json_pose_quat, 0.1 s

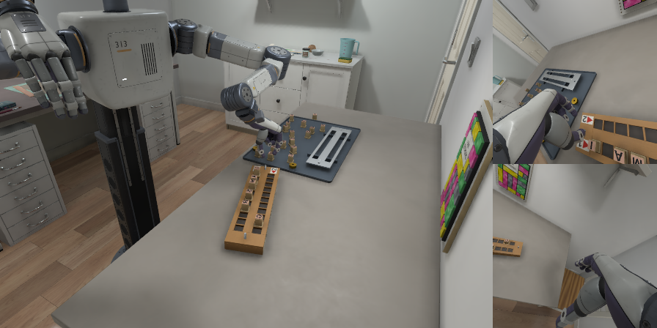R 469 -328 1261, 0 0 -100, 100 0 0, 96, tips 15 -12 123, 21 106 124, 4 106 125, -13 107 122, -28 104 102. L 499 205 964, 1 0 -100, -35 -94 0, 16, tips 15 -25 124, 15 -68 125, 6 -43 74, -10 -40 66, -21 -39 59. Base. Camera 1046 -487 1434, -59 63 -50, 73 69 1
{"right": {"position": [0.469, -0.328, 1.261], "rotation": [0.000, -0.707, -0.707, 0.000], "gripper": 0.096, "thumb": [0.015, -0.012, 0.123], "index": [0.021, 0.106, 0.124], "middle": [0.004, 0.106, 0.125], "ring": [-0.013, 0.107, 0.122], "little": [-0.028, 0.104, 0.102]}, "left": {"position": [0.499, 0.205, 0.964], "rotation": [0.001, -0.984, 0.176, -0.004], "gripper": 0.016, "thumb": [0.015, -0.025, 0.124], "index": [0.015, -0.068, 0.125], "middle": [0.006, -0.043, 0.074], "ring": [-0.010, -0.040, 0.066], "little": [-0.021, -0.039, 0.059]}, "base": [0.000, 0.000, 0.000]}

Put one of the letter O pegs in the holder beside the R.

{"left": {"position": [0.473, 0.266, 0.964], "rotation": [0.001, -0.998, 0.070, 0.000], "thumb": [0.015, -0.026, 0.124], "index": [0.015, -0.069, 0.125]}}
